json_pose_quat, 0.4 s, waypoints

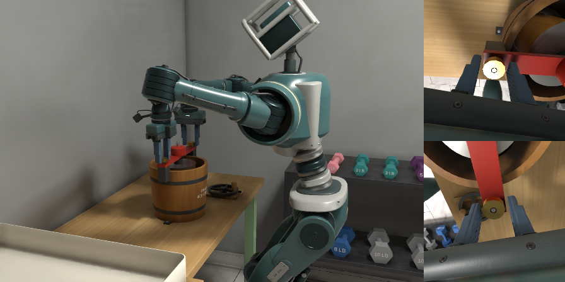R 414 -89 239, -1 0 -100, 100 4 -1, 38. L 415 151 240, 0 0 -100, -15 -99 0, 38. Base. Camera -225 1429 634, 33 -91 -23, -94 -34 -1
{"right": {"position": [0.414, -0.089, 0.239], "rotation": [0.004, -0.691, -0.723, 0.003], "gripper": 0.038}, "left": {"position": [0.415, 0.151, 0.240], "rotation": [0.001, 0.997, -0.077, 0.000], "gripper": 0.038}, "base": [0.000, 0.000, 0.000]}

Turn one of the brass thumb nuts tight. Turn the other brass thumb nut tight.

{"right": {"position": [0.414, -0.089, 0.240], "rotation": [0.003, -0.320, -0.947, 0.000]}, "left": {"rotation": [-0.001, 0.950, 0.311, -0.003]}}
